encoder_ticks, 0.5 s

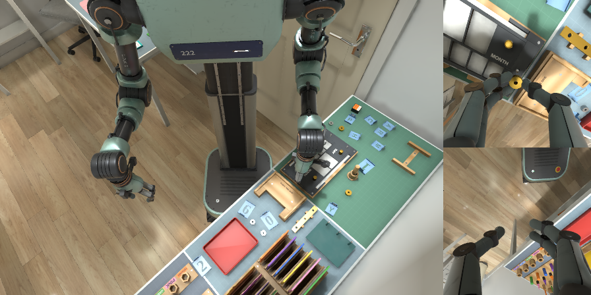R joints -5 11 114 12 -109 -85, 381 -281 202, 0 0 -100, 0 100 0, 41, tips 0 -30 145, 12 28 147, -12 28 147. L joints -31 6 112 5 -81 164, 238 261 76, 0 0 -100, 95 -31 0, 13, tips 0 15 145, 12 -16 147, -12 -13 146. Torso joints 911. Base. Camera 685 90 1069, -49 -11 -87, -5 99 -10
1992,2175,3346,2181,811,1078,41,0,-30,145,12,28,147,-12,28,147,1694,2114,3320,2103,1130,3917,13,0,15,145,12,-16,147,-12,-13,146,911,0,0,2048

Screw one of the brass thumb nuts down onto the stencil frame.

1991,2176,3346,2182,812,1078,41,0,-29,146,12,29,147,-12,29,147,1697,2100,3298,2094,1149,3933,0,0,3,140,12,-5,143,-12,-4,143,910,0,0,2048
